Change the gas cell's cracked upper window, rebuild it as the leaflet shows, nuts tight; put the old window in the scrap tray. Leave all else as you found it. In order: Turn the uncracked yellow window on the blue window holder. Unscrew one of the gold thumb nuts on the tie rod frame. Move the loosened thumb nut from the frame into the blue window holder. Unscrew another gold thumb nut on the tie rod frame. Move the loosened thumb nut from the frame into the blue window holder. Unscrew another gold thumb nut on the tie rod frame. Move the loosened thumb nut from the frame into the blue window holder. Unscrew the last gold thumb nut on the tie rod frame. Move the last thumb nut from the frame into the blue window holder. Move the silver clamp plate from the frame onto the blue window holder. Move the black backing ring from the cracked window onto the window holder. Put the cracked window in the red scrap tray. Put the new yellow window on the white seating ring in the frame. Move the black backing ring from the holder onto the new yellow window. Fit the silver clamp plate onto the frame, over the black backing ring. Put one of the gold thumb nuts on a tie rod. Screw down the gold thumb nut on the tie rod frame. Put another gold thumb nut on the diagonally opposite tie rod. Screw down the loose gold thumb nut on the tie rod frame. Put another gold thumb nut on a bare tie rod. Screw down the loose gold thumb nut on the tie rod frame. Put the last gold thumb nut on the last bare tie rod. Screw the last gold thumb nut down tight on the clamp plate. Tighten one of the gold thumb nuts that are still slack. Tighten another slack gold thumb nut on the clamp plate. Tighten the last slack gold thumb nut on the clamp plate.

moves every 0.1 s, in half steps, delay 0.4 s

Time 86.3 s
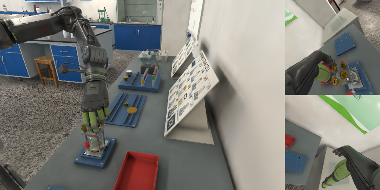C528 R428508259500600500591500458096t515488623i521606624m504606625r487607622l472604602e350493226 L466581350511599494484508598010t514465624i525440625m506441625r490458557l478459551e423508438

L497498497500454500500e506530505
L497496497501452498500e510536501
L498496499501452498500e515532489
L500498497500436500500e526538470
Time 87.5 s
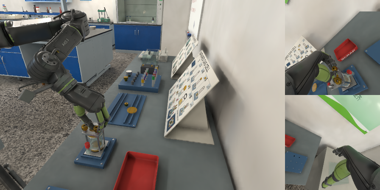C528 R428508259500600500591500458096t515488623i521606624m504606625r487607622l472604602e350493226 L466581350507599511400508494010t515465624i525440625m506441625r490458556l478458551e437514414

L502498504503382500500e495486414
L502498504500394500500e497504439
L502498504500416500500
L502496504499446502500t502492498i499504499m500503499e498508477
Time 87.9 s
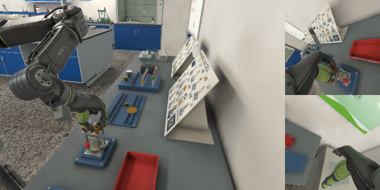C528 R428508259500600500591500458096t515488623i521606624m504606625r487607622l472604602e350493226 L466581349495599513441508420010t515465624i525440625m506441625r490458556l478458551e440508390

L502498504499474502500t501500500i500500501m500501500
L500498503500490500500t500502500i500498500m500498500
Lt500504500i500495500m500496500
Lt501505500i500494500m500493500r500501502l500501501
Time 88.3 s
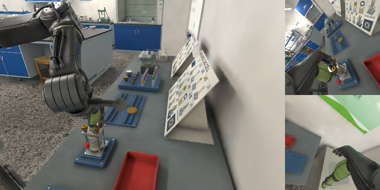C528 R428508258500600500591500458096t515488623i521606624m504606625r487607622l472604602e350493226 L466580349488599509507509401010t515465624i525440625m506441625r490458556l478458551e440509381

L500498503497500500500t501505500m500493500r501503503l500501504
Li499498500m500496500r500501506l500501503
Lr500501504l501501505
L497496500500512500500r500500503l501501504
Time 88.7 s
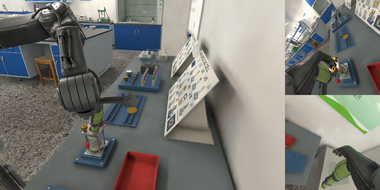C528 R428508259501600500591500458096t515488623i521606624m504606625r487607622l472604602e350493226 L466580349487599508515510402017t514469624i525437625m506438625r490458556l478458551e440509380

L497492500500534500500m501500500r500500502l501501504
L496490499500562500500r500500502
L494492500498590499500r500500502e493460526
L494494500498606499500r500500502l500500501e492456540
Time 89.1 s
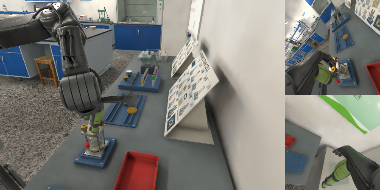C528 R428508259500600500591500458096t515488623i521606624m504606625r487607622l472604602e350493226 L466580349487599507514509401025t515473624i524433625m506433625r490460562l478460556e440509381

L495494503500608500500r500500502
L495496503500608500500
L495498503500610500500e496506597
L496498502500610500500e494532617
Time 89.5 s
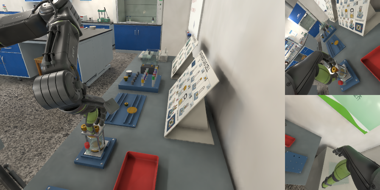C528 R428508259500600500591500458096t515488623i521606624m504606625r487607622l472604602e350493226 L466579349491599511470508405025t515473624i524433625m507433625r490460564l479461559e439504384

L497500503497610500500e483544630
L498498506497610500500
L496498507498610499500
L498498506498600499500
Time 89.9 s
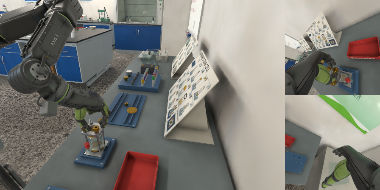C528 R428508259500600500591500458096t515488623i521606624m504606625r487607622l472604602e350493226 L465579349504599514406508468025t515473624i524433625m507433625r490460566l478461560e436501407

L499498504499582502500
L500498503499570502500
L502498501499564502500e481492526
L502498501497556500500
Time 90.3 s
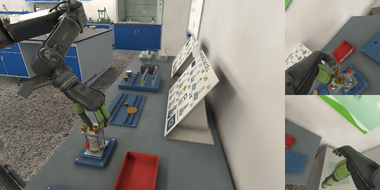C528 R428508259500600500591500458096t515488623i521606624m504606625r487607622l472604602e350493226 L465579350512599507413508548025t515473624i524433625m507433625r490460566l478461560e427508433

L502496501497550500500e495506509
L500498503500548500500e501528508
L500498503500548500500e505538504
L500498500500554500500e510546498
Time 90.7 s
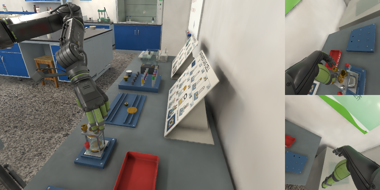C528 R428508259500600500591500458096t515488623i521606624m504606625r487607622l472604602e350493226 L465579350513599499449507586025t515473624i524433625m507433625r490460566l478461560e423508439

L500498500498562499500e516550487
L498498499498566499500e521550479
L498498499500574500500
L500498500500592500500
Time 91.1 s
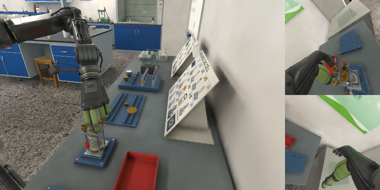C528 R428508259500600500591500458096t515488623i521606624m504606625r487607622l472604602e350493226 L466579350511599494483508598025t515473624i524433625m507433625r490460566l478461560e423515440

L501496498498606499500
L500498497498610499500
L500498497500612500500
L500500497503612500500e537494368
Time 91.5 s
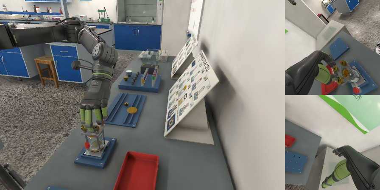C528 R428508259500600500591500458096t515488623i521606624m504606625r487607622l472604602e350493226 L466579350506599489536508593025t515473624i524433625m507433625r490460566l478461560e430524432

L500502497501606498500
L500500497503594497500
Re503500500 L497502497503584497500e505478409
L499502502503570497500t500496500i500505500m500505500e500458426
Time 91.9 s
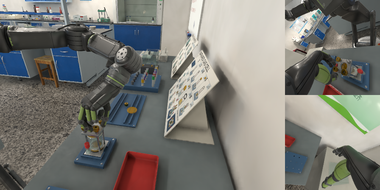C528 R428508259500600500591500458096t515488623i521606624m504606625r487607622l472604602e350493226 L466579350497599485588510546025t515473624i524433625m507433625r490460566l478461560e438526415

L500498503503548497500
L500498503503526497500t500496500i500505500m500505500e499486470
L499500502501510498500t500496500i500505500m500505500
Li500505500m500505500
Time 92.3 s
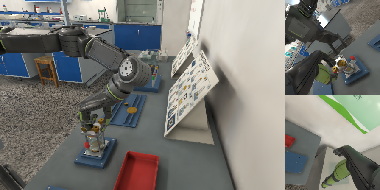C528 R428508259500600500591500458096t515488623i521606624m504606625r487607622l472604602e350493226 L466580349487599490595510470025t515473624i524434625m507433625r490460566l478461560e442521390

Lt500496500i500501500m499500500
Lt500498499i499503499m499502499
L499498502501486498500t501491497i499506498m499505498r500500498l500500498
L497498503501462498500t502486495i498509496m500508496r500500497l501500497
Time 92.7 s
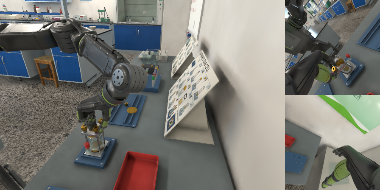C528 R428508259500600500591500458096t515488623i521606624m504606625r487607622l472604602e350493226 L466580349486599493588509454014t515468624i524439626m507439626r490460566l478461560e441519387

L499498504500432500500t502485495i498510496m500509496e499502547
L498498506500404500500t502485495r500500497l501499497
L496496505500388500500r500500497e489494607
L496496505500382500500l500500498
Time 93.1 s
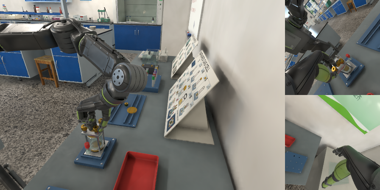C528 R428508259500600500591500458096t515488623i521606624m504606625r487607622l472604602e350493226 L466580349487599493592509461012t515466624i524440626m506440625r490460565l478461559e442520389

L496496505498382499500r500500497l500500498e467492627
L495496503498382499500
L493498502498390499500r500499497l500499498e451484603
L494498500498402499500
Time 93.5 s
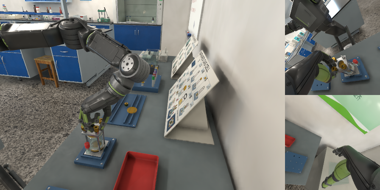C528 R428508259500600500591500458096t515488623i521606624m504606625r487607622l472604602e350493226 L466580349494599488597509522011t514466624i524441625m506440625r490460562l479460555e440519404

L496496502500410500500
L497496500498428499500r500499499l500499498e471472536
L498498499498446499500
L498498499498456499500
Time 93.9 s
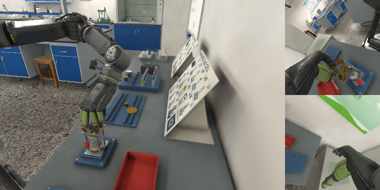C528 R428508259500600500591500458096t515488623i521606624m504606625r487607622l472604602e350494226 L466581350506599489539508592010t514466623i524441625m506440625r490460558l479460553e428515433

L497498500500460500500r499499499e493460496
L496498502500460500500e495458490
L496498502501458498500e498476493
L496498499500458500500e501500498
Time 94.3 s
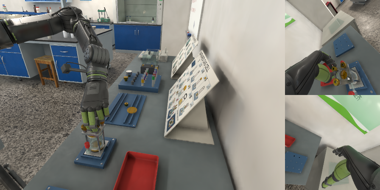C528 R428508259500600500591500458096t515488623i521606624m504606625r487607622l472604602e351493226 L466581350511599493490508599010t515466624i524441625m506441625r490459557l478458551e424509438

L498498499500456500500e505524504
L498498499500454500500e507536504
L498496499500454500500e511534496
L498496499500452500500e515532489
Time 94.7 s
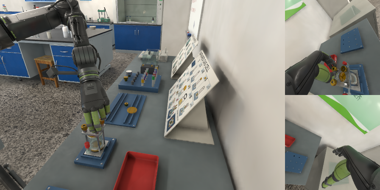C528 R428508259500600500591500458096t515488623i521606624m504606625r487607622l472604602e351493226 L466581350513599497460508591010t515466624i524441625m506441625r490458556l478458551e423504437

L498498499501430498500e529534467
L500498497501406498500
L500498497500392500500
L503498497501386498500
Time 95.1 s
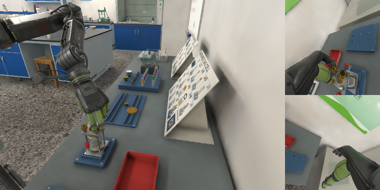C528 R428508259500600500591500458096t515488623i521606624m504606625r487607622l472604602e351493226 L466581350513599502432507573010t515466624i524441625m506441625r490458556l478458551e425512437

L503498497501384498500e543490373
L501498498503382500500e532490374
L500498500504382501500e517472380
L499498502502384501500e505464388
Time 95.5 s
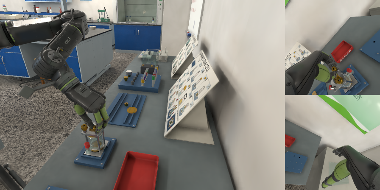C528 R428508259500600500591500458096t515488623i521606624m504606625r487607622l472604602e351494226 L466581350509599509403507522010t515466624i524441625m506441625r490458556l478458551e433514425

L500496503503382500500e496468401
L502498504502382501500e495488417
L503496503500398500500e496500441
L502496504500422500500t503486496i499508498m500506498r500499500
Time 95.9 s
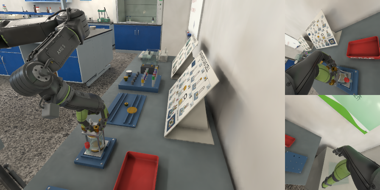C528 R428508259500600500591500458096t515488623i521606624m504606625r487607622l472604602e351493226 L466581349498599514428508431010t514466624i524441625m506441625r490458556l478458551e440509394

L500498503500452500500t502494498i499503499m500503499e498506477
L500498503500478500500t500501500i500499500m500500499r500501500
Lt500503500i500497500m500498500r500501500
L499498502t500504500i500495500m500496500
